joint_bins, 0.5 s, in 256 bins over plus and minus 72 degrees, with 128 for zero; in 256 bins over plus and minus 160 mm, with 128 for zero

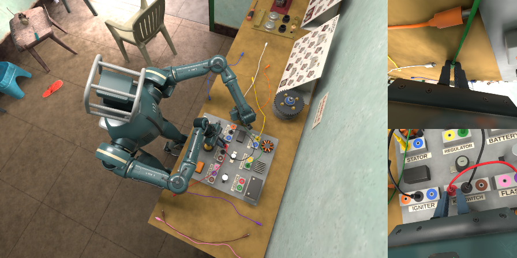R joints 86 0 -91 97 52 -95 95, 456 89 56, 55 -2 -83, 1 -100 3, 18. L joints 100 35 -122 80 99 -105 -7, 446 323 16, -42 46 -78, -74 -67 0, 10. Torso joints 332. Base. Camera 555 -267 1231, -22 30 -93, 91 39 -9

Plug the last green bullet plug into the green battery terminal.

154 129 140 118 179 117 97 41 128 128 128 128 128 128 128 0 127 128 128 128
